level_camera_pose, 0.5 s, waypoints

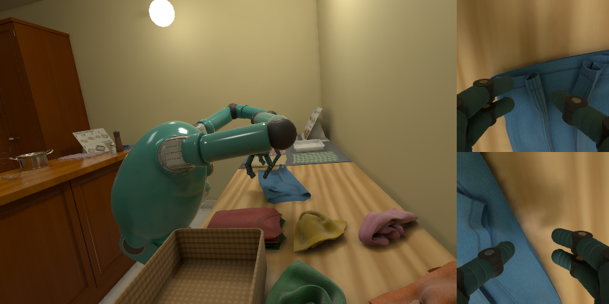R 94 306 1021, -12 99 2, -91 -11 40, 36, tips 0 -27 145, 12 26 147, -12 26 147. L 176 320 1274, -13 99 3, 94 14 -32, 35, tips 0 26 145, 12 -26 147, -12 -26 147. Base. Camera 1156, -2 18 98, 99 12 0
R524577505488599502409489540036t500500500i500500500m500500500 L544580569487599503594514468035t500500500i500500500m500500500 B500500500

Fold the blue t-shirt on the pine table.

R527574531499600499442500581036t500499500m500500499 L552576569499600500564500423036t500501500m500500499
